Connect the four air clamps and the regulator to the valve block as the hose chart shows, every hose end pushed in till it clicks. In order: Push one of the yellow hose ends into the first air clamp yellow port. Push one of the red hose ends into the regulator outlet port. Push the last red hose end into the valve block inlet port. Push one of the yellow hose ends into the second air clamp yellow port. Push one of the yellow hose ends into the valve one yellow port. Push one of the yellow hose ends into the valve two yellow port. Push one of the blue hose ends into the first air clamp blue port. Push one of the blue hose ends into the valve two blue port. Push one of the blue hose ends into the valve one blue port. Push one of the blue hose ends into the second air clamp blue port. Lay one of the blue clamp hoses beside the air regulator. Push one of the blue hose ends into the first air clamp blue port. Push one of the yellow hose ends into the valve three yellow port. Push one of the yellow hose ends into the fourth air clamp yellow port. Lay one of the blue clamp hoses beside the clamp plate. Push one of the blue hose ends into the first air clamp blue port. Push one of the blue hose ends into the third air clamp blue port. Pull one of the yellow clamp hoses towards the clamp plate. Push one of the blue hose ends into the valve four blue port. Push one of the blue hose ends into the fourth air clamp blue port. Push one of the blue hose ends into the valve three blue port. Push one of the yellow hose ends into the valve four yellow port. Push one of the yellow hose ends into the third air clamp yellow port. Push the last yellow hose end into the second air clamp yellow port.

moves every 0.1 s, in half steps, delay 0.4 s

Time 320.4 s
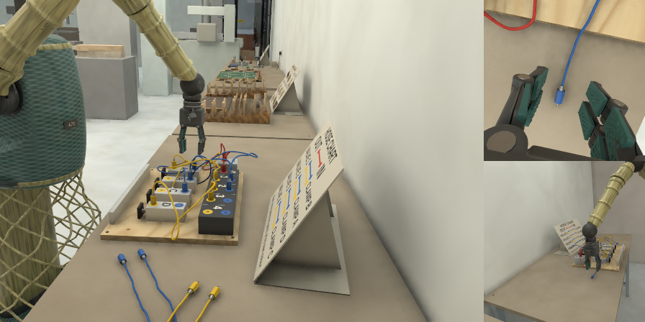C519 R459602590499600494401500513054e402459532

R499538497500496500500e519520507
R500526500e515514502
R500518500e509508505
R500512500e504506505
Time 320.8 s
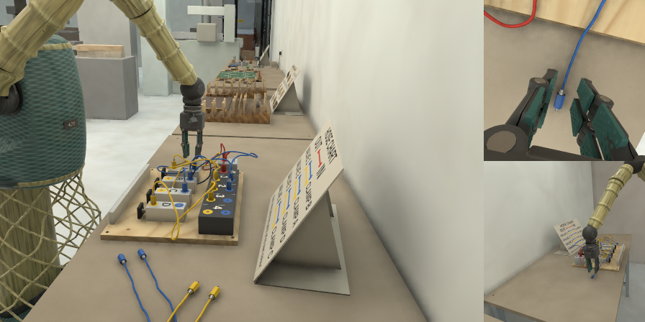C519 R459607590499600494400500509030e404461533

R499506502
R499504502500500500478
R500504500
hold
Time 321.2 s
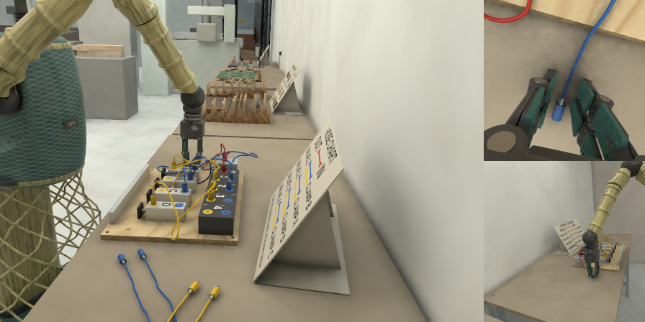C519 R459614590499600494400500507030e408465535

R497502501
hold
hold
hold
